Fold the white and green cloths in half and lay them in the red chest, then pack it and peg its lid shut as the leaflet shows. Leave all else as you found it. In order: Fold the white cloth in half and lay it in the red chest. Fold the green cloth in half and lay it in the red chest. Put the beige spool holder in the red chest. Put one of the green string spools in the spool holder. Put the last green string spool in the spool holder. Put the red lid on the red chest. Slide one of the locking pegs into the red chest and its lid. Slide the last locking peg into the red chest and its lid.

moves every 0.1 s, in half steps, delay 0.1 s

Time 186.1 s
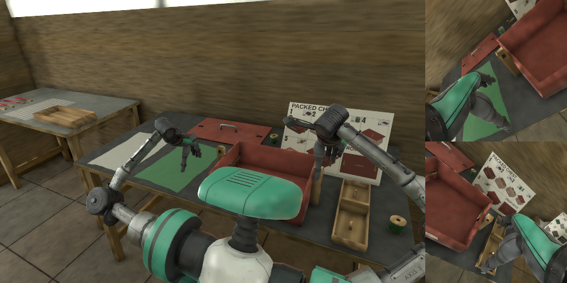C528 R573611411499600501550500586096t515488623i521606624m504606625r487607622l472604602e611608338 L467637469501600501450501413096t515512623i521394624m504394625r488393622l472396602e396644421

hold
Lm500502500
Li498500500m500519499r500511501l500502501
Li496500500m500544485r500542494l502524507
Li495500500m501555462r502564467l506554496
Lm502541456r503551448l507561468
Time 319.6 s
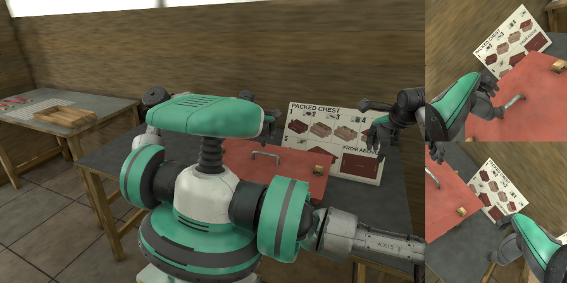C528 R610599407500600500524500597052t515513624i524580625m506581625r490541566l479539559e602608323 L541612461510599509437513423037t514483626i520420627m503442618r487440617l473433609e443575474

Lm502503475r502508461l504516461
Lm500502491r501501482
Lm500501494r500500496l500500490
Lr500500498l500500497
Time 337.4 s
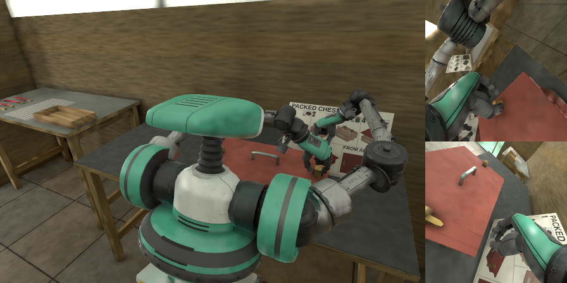C528 R602626476500600500417500556004t515537624i524556625m506556625r490540566l478539560e602596388 L575622424516595527413501548011t515471624i515435626m506456572r490460566l478461559e476587469

R500462500 L497466492
R501478502 L499480496m500500501
R500488500 L499490498
hold
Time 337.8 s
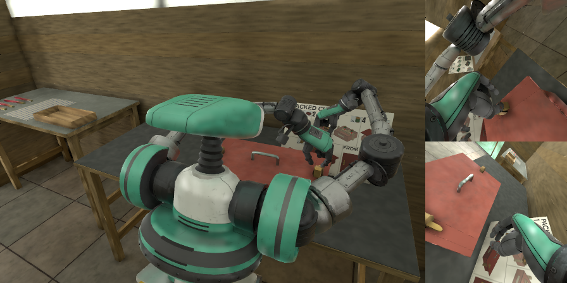C528 R602618476500600500417500556004t515537624i524556625m506556625r490540566l478539560e599592390 L574615423515595527413500548010t515471624i515435626m506456574r490460566l478461560e476583467

L500498500
L500498500
hold
R501498494t500497500i500503500m500503500 L497500502t500503500i500497500
R503494470500506500500t500492500i500509500m500508500 L476500518500496500500t500509500i500492500
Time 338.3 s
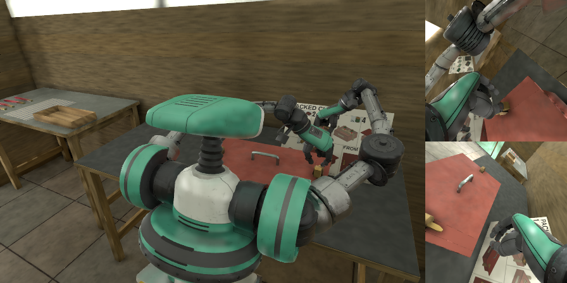C528 R602618476500600499417500556004t515537624i524556625m506556625r490540566l478539560e599592390 L574615423515595527413500549010t515471624i515435626m506456574r490460566l478461560e476583467

R507490442500514500500 L451500538498494501500t500514500i500487500
R509488428502524499500 L432498555497488500500t500517500i499483500
R507488428500532500500 L420498564494482499500t500517500i499483500e413504537
R506488431500538500500 L417500569493478500500e405504533
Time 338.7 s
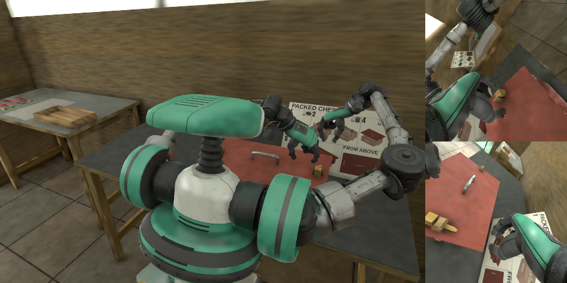C528 R603617464501600500425500566019t515530624i524564625m506564625r490540566l478539560e605593377 L563615432514595527410502543034t515487624i515419626m506456574r490460566l478461560e467584473

R509490431500538500500 L415500570493478500500
R508488430500538500500 L417500569493478500500
R508488430500538500500 L417500569494478499500
R509488431500538500500 L417498569494478499500e400518506
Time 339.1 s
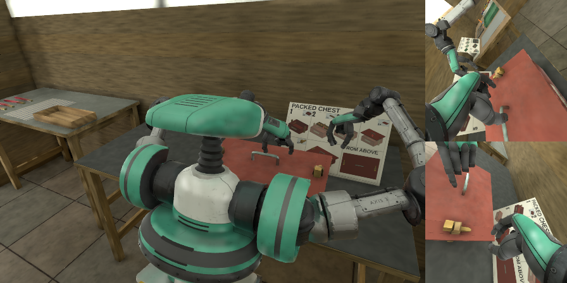C528 R605614449500600500446500584020t515530624i524565625m506564625r490540566l478539560e608595357 L546615447511597523404505528047t515496624i515411626m506456574r490460566l478461560e446587479

R509490431498538501500 L415500570494478499500e399518498
R509490431498538501500 L415500570493478500500e400524492
R509488431500538500500 L416500572494478499500e404524484
R508488430500536500500 L417500569494478499500e406524477
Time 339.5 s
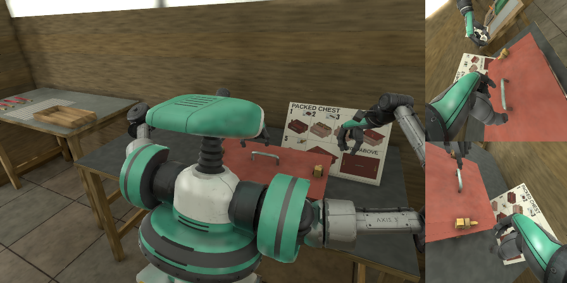C528 R606612435500600500472500596020t515530624i524565625m506564625r490540566l478539560e607600340 L528615461509597521401507512047t515496624i515411626m506456574r490460566l478461560e424592479

R508488430499536498500 L417500569493478498500e411528471
R509488431499538498500 L417498569493476498500e415526466
R507488432500538500500 L417500569496478498500e420520459
R508492434498536501500 L417500569496478498500
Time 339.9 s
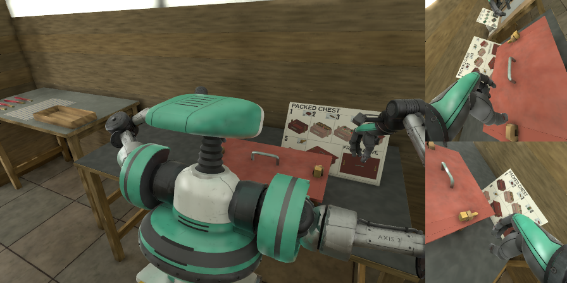C528 R608610420500600501500499600020t515530624i524565625m506564625r490540566l478539560e603606327 L510615476509598518401510494047t515496624i515411626m506456574r490460566l478461560e405597473

R509492441498532501500 L418498571495478496500
R506492454497526500500 L415500570495478496500
R503494468499518498500 L415502570496478498500
R503496483 L415502570498478497500
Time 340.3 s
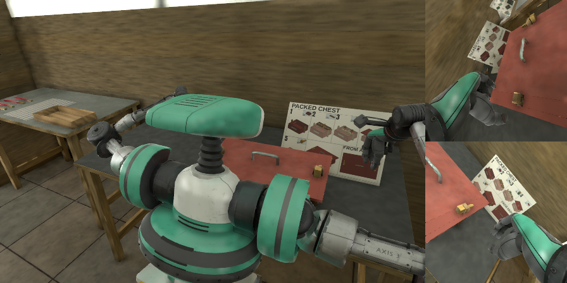C528 R609609409500600500521500598020t515530624i524565625m506564625r490540566l478539560e599611319 L492615491509598516403513478047t515496624i515411626m506456574r490460566l478461560e390602464

R501498494500502500500 L417500569496478495500
L417498569496478495500
L417500569496478495500
L417502569498478497500
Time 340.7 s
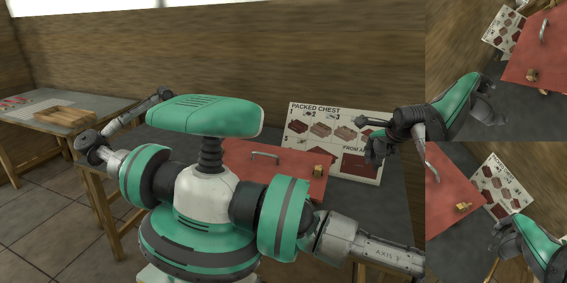C528 R610608407500600501524499597020t515530624i524565625m506564625r490540566l478539560e599612318 L474615506510598514408515463047t515496624i515411626m506456574r490460566l478461560e381606454

L417502569498478497500
L417500569496478495500
L417500569498476494500
L417500569499476496500
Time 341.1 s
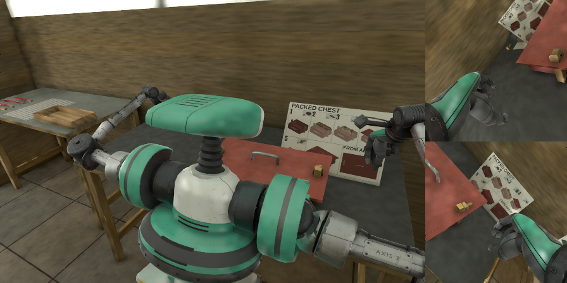C528 R610609407500600500523500597020t515530624i524565625m506564625r490540566l478539560e599612318 L457616520512598513416517448047t515496624i515411626m506456574r490460566l478461560e377607449

L415500567499478496500
L420500564499480496500
L428500558499482496500
L448500544499486496500
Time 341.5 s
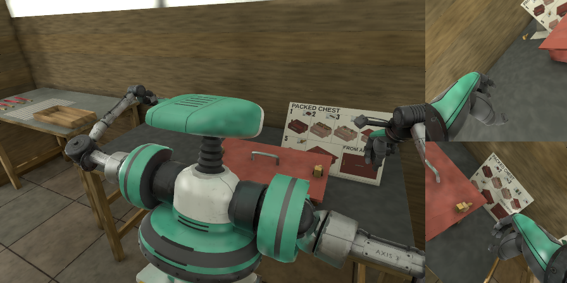C528 R610609407500600500523500597020t515530624i524565625m506564625r490540566l478539560e599612318 L440616535514598514426520435047t515496624i515411626m506456574r490460566l478461560e376607447

L464500529500490497500
L480500517500494500500
L490498507
L497498502
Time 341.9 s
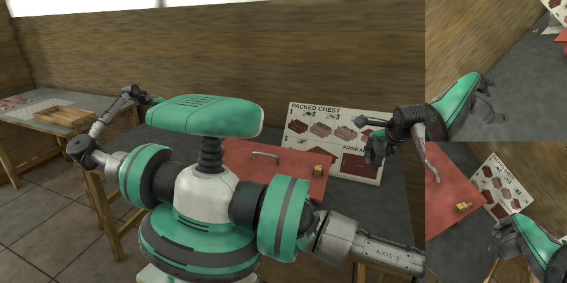C528 R610608407500600500523500597020t515530624i524565625m506564625r490540566l478539560e599612318 L433616540515598514431521431047t515496624i515411626m506456574r490460566l478461560e377607448

hold
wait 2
B500501498
B499505492
B499510482
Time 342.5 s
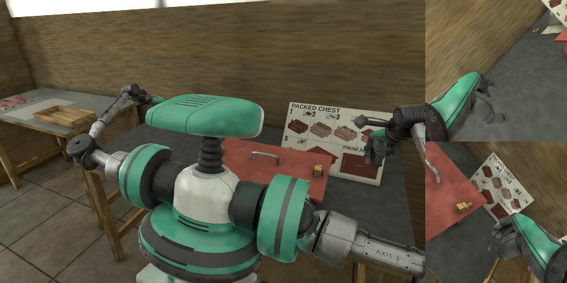C528 R610609407500600500524500597020t515530624i524565625m506564625r490540566l478539560e599612318 L433616541515598515431521431047t515496624i515411626m506456574r490460566l478461560e377607449

R497498500 B499516472
B498522463
B497527455
B498531447
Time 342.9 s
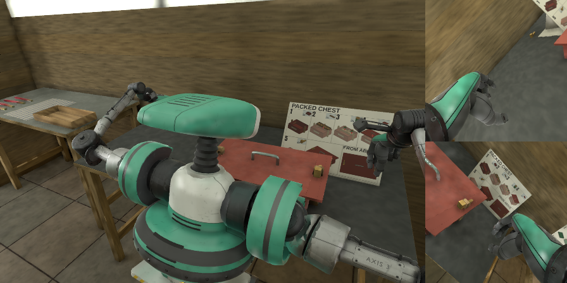C528 R607609399500600500531500595020t515530624i524565625m506564625r490540566l478539560e589612311 L441615546516598513426521436047t515496624i515411626m506456574r490460566l478461560e378607458

B498535440
B498539434
B498542428
B498544423
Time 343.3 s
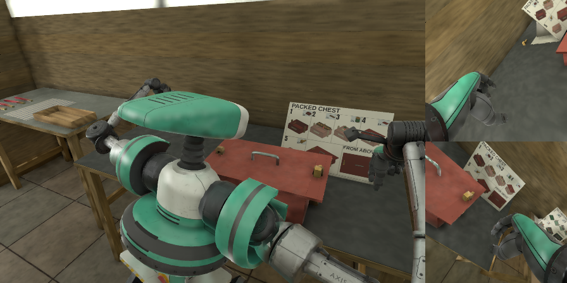C528 R598609383500600500547500588020t515530624i524565625m506564625r490540566l478539560e565612300 L459615556518598511416521450047t515496624i515411626m506456574r490460566l478461560e382607481

B497546420
B497548418
B498549417
B498549417
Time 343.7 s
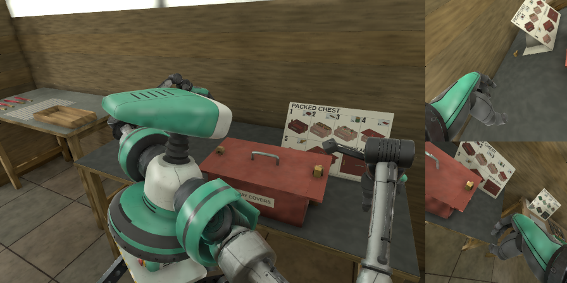C528 R581609364500600500566500575020t515530624i524565625m506564625r490540566l478539560e530612290 L487615565520598506407521471047t515496624i515411626m506456574r490460566l478461560e395607509

B498548418
B498546420
B498544424
B498541429
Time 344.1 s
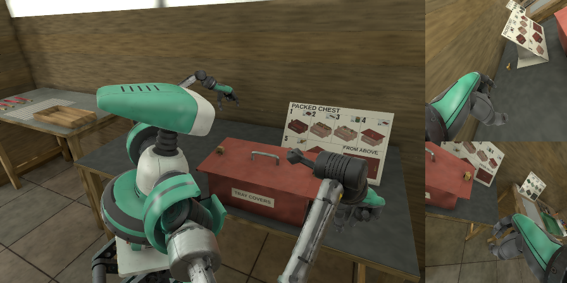C528 R560608349500600500582500557020t515530624i524565625m506564625r490540566l478539560e493612290 L517616567521598501402521494047t515496624i515411626m506456574r490460566l478461560e414607535

B498539434
B498535440
B498531447
B498526455
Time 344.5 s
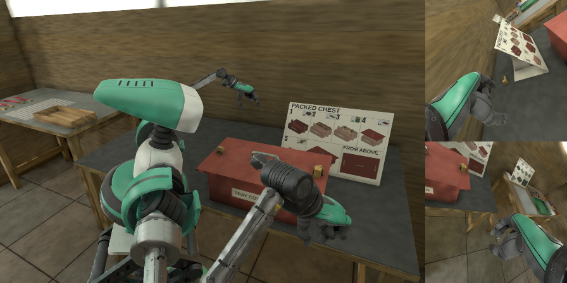C528 R541608341500600500592500540020t515530624i524565625m506564625r490540566l478539560e463612296 L541616563520598497403521514047t515496624i515411626m506456574r490460566l478461560e434607552

B498521463
B498515473
B499510482
B499505492
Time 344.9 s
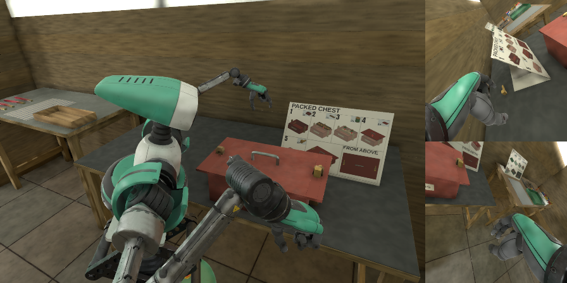C528 R529608338500600500596500529020t515530624i524565625m506564625r490540566l478539560e446612303 L555616559520598495405521525047t515496624i515411626m506456574r490460566l478461560e447607560

hold
hold
hold
hold
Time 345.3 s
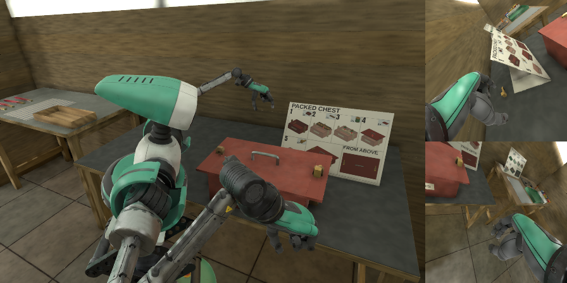C528 R527609338500600500596500528020t515530624i524565625m506564625r490540566l478539560e444612303 L556616558520598494406521526047t515496624i515411626m506456574r490460566l478461560e449607561

hold
Li501499500
Lt500503500i502496500m499500508
Lt500509500i505490500m499495527
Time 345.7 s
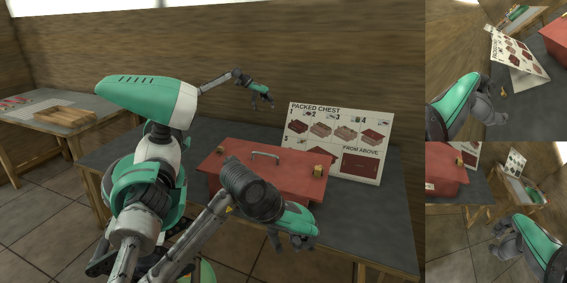C528 R527609338500600500596500528020t515530624i524565625m506564625r490540566l478539560e444612303 L556616558520598494406521526047t515496624i515411626m506456574r490460566l478461560e449607561

Lt500513499i506486499m499469546
Lt500513499i504490499m502447541
Li502496500m503443524
Lm500467506
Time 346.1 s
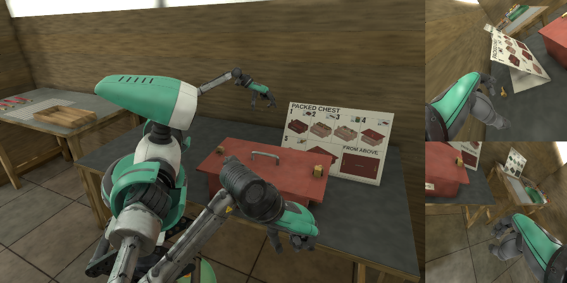C528 R527609338500600500596500528020t515530624i524565625m506564625r490540566l478539560e444612304 L556616558520598494406521526088t515510623i521396625m507419624r490460566l478461560e449607561

Lm499484500
Lm499494499
hold
hold
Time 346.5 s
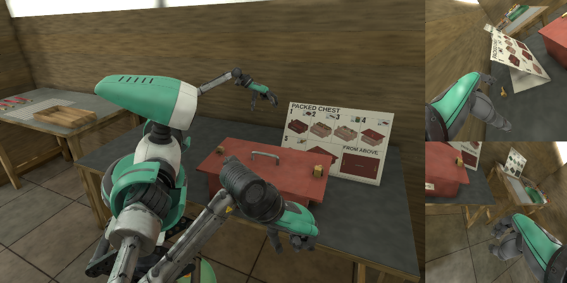C528 R527609338500600500596500528020t515530624i524565625m506564625r490540566l478539560e444612304 L556616558520598494406521526096t515512623i523396625m506394625r490460566l478461560e449607561

L503502500t500497501i500501500m500501500
L523518501t500489501i500506500m500506500
L547538503t500484501i501511500m500512500
L570554503m500512500
L581562505t500489500i500510500m500512500
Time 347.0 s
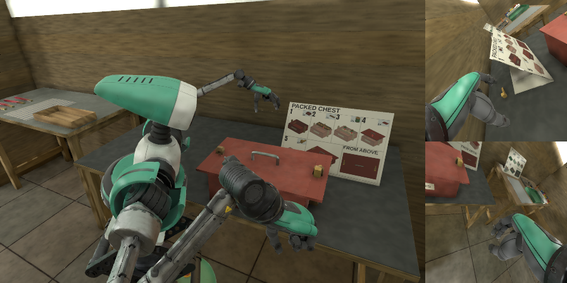C528 R527608338500600500596500528020t515530624i524565625m506564625r490540566l478539560e444612304 L561619558520598494406521526085t515502625i523404626m506400625r490460566l478461560e452607560

L584566505t500488500i500512500m500512500
L584566505502502499500t500485500i500512500m500512500
L582566504t500487500i500511500m500512500
L582566504t500491500i500511500m500512500
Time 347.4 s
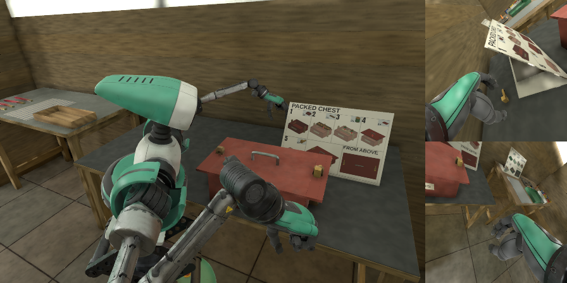C528 R527609338500600500596500528020t515530624i524565625m506564625r490540566l478539560e444612304 L579633559519598494406520527055t515487624i524418625m506415625r490460566l478461560e467609558

L580562503t500498500i500503500m500502500
L572554504t501484496i499509498m500508498r500500498l501500498
L555540504502500499500t500499500i500503500m500504500r501500500l501500500e561506462
L537528503t501489498i499508499m500508499r500500499l500500499
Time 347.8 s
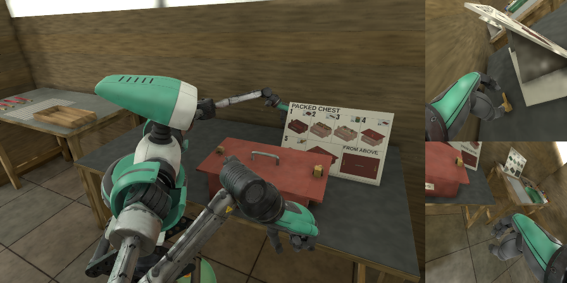C528 R528609338500600500596500528020t515530624i524565625m506564625r490540566l478539560e444612303 L595646560519598494406520527036t515477624i524427625m506424625r490460566l479461559e484613550

L521512502t500507502i501499501m500500501r500500501l500500501
L510506500t500505501
Lm500498501
hold
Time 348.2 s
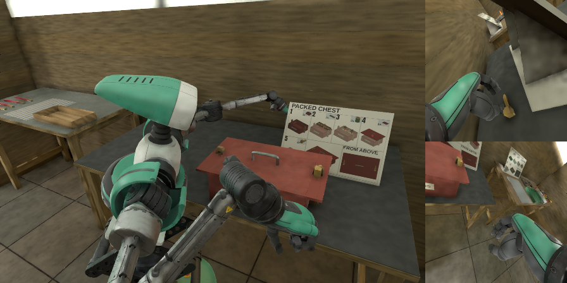C528 R527609338500600500596500528020t515530624i524565625m506564625r490540566l478539560e444612303 L601650560519598494406520527030t515475624i524430625m506429625r490460566l479461559e491613545

hold
L485506513
L473514525
L477526522
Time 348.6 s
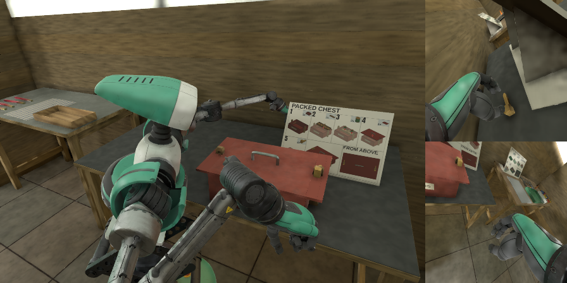C528 R528609338500600500596500528020t515530624i524565625m506564625r490540566l478539560e444612304 L599651562520598494406520527034t515478624i524429626m506428626r490460566l479461559e490614546

L493536510
L503544500
L508544497t500496500i500503500m500503500
L508540497t500494500i500506500m500506500
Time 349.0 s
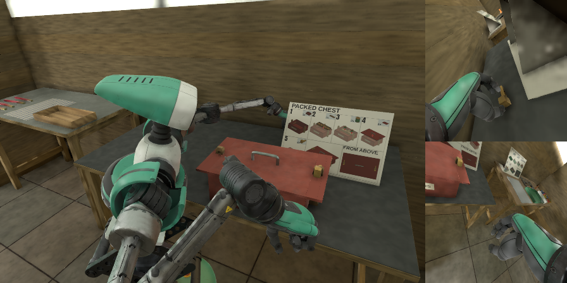C528 R528609338500600500596500528020t515530624i524565625m506564625r490540566l478539560e444612304 L598659564520598494406521527034t515478624i524429626m506428626r490460566l479461559e488617547

L506534498
L504520499t500495500i500506500m500506500
Lt500496500i500506500m500506500
Lt500496500i500506500m500506500
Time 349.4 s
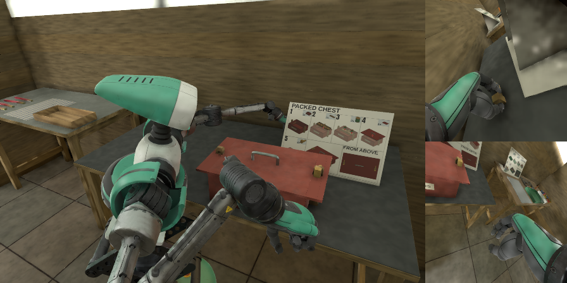C528 R528609338500600500596500528020t515530624i524565625m506564625r490540566l478539560e444612303 L599665563520598494406521527020t515471624i524436626m506436626r490460566l479461559e490619545

Lt500501500i499501500m500506500
Lt500496499i499502499m500502499
Lt501490497i499504498m500502497r500500498l500500498
Lt501486496i499505498m500503497r500500497
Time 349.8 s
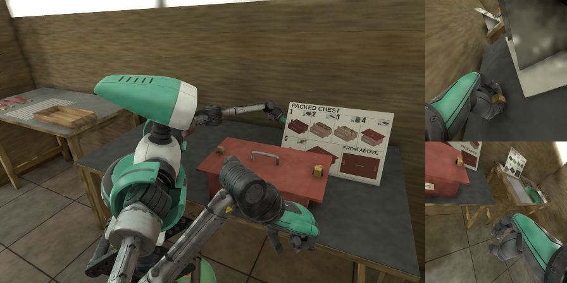C528 R527609338500600500596500528020t515530624i524565625m506564625r490540566l478539560e444612303 L599665563520598494406521527018t515471625i524439626m506439626r490460566l479461559e490619545

Lm500504498l501500497
Li499506499m500505499r500500497
Lt501489497r500500497l501499498
L500494500i499506498m499506498l501500498
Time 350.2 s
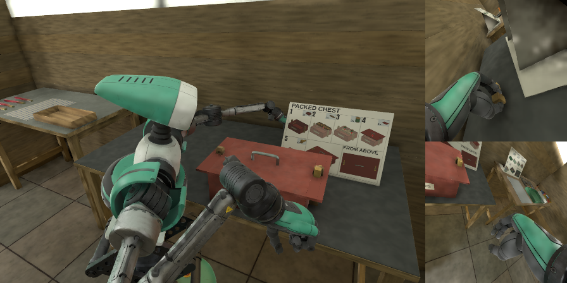C528 R527609338500600500596500528020t515530624i524565625m506564625r490540566l478539560e444612303 L599665563520598494406521527016t515469624i524439626m507438625r490460562l479461556e490619545

L500466500r500500497l500500498
L499434498
L496406498m500505498r500499497l500500498
L495392496e492456506
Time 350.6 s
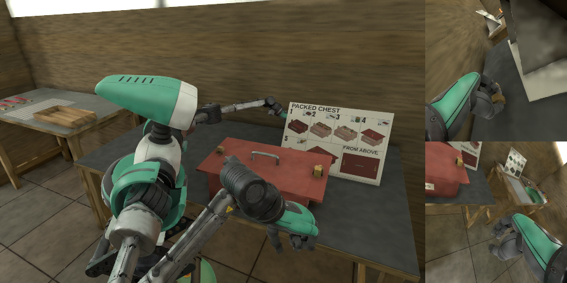C528 R528609338500600500596500528020t515530624i524565625m506564625r490540566l478539560e444612304 L599656563520598494406521527016t515470624i523439625m506439625r490460559l479461554e490617546

L492386496e494452505
L489388496500498500500r500499498l500499499e494454505
L485388493
L480388490
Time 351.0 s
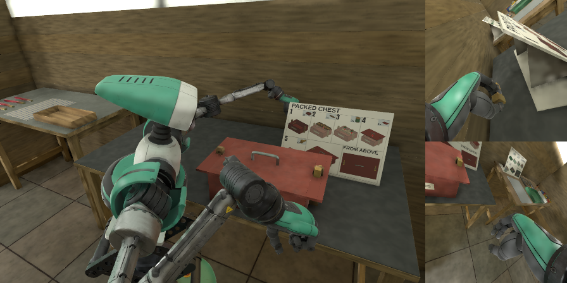C528 R528609338500600500596500528020t515530624i524565625m506564625r490540566l478539560e444612304 L597632562520598495406521527016t515470624i523439625m506438625r490459557l479460552e488608547

L473390487r499499499l500499499
L467394485
L459398481
L449402475
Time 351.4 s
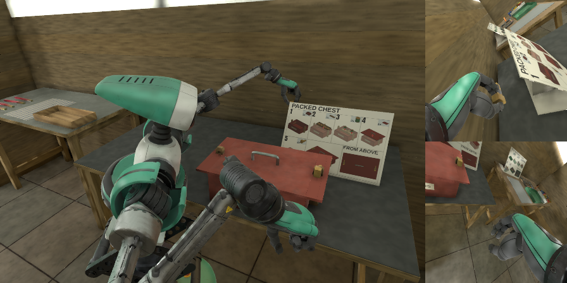C528 R528609338500600500596500528020t515530624i524565625m506564625r490540566l478539560e445612303 L591609560520598495406521527016t515470624i523439625m506438625r490458556l478459551e486600548

L436414470
L423428467
L413448460e433504530
L405468456e427510532
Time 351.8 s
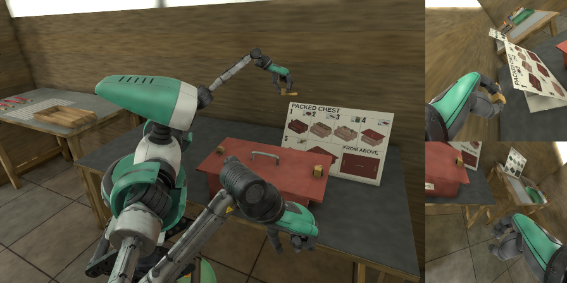C528 R528609338500600500596500528020t515530624i524565625m506564625r490540566l478539560e445612303 L576592553520598495406521526016t515470624i523439625m506438625r490458556l478459551e478597552

L400488455498502501500e420520529
L398502453e417528526
L398516453
L402530455
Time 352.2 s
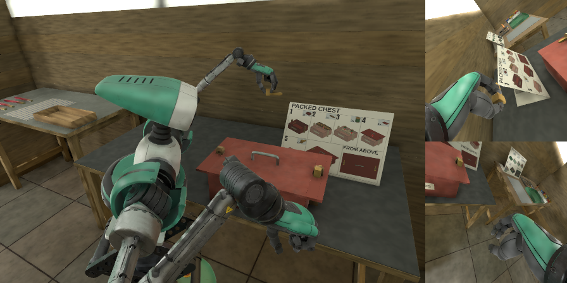C528 R527609338500600500596500528020t515530624i524565625m506564625r490540566l478539560e445612304 L555590543521598495406521527016t515470624i523439625m506438625r490458556l478459551e461601559

L410550459
L421566464
L441580471
L461586481
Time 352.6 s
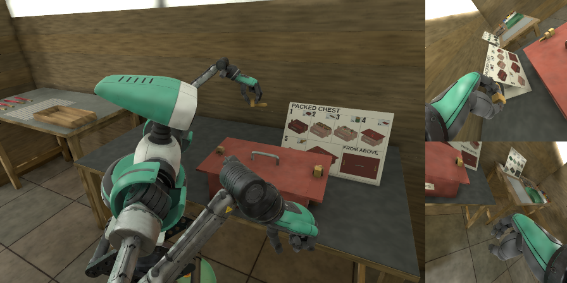C528 R527609338500600500596500528020t515530624i524565625m506564625r490540566l478539560e444612303 L537602536521598496406521527016t515470624i523439625m506438625r490458556l478459551e442609561

L480574490
L489550496e471518494
L496528498e485512496
L500512500
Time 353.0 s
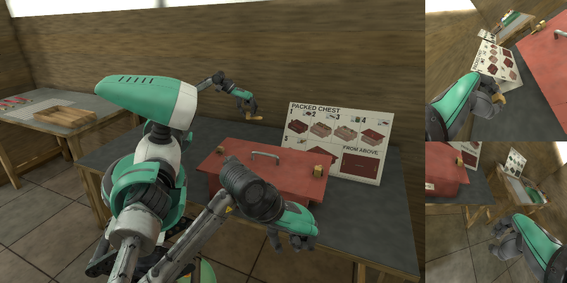C528 R527609338500600500596500528020t515530624i524565625m506564625r490540566l478539560e444612303 L533615533520598495406521527016t515470624i523439625m506438625r490458556l478459551e430613559

L500504500
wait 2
B499500502
B497499509
B495498518
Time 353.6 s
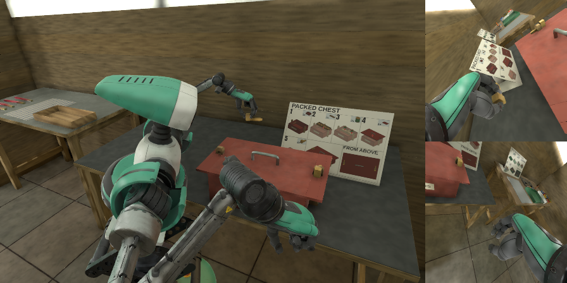C528 R528609338500600500596500528020t515530624i524565625m506564625r490540566l478539560e445612304 L533616534520598495406520527016t515470624i523439625m506438625r490458556l478459551e428614559

L497498500499500498500t500489497i500505499r500499500 B492497528
B489496537
B487494547
B485493555
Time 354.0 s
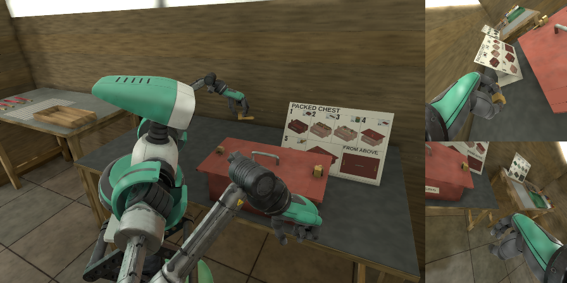C528 R532609345500600500594500535020t515530624i524565625m506564625r490540566l478539560e451612304 L522617540520598496404521519016t515469624i524439626m506438625r490457556l478459551e415614557

B482492562
B480492567
B479491573
B479491578
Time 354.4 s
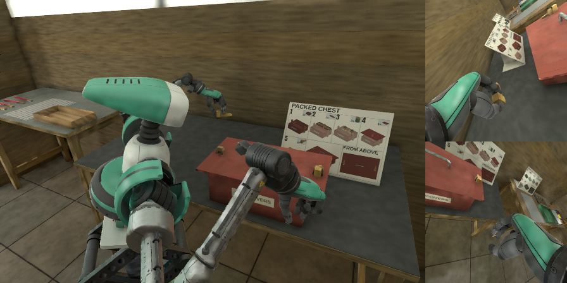C528 R538609361500600500586500551020t515530624i524565625m506564625r490540566l478539560e466612307 L494616552521598500402521502016t515469624i524439626m506438625r490457556l478459551e386614549

L500500500 B478490581
B477489582
B477489582
B477490582
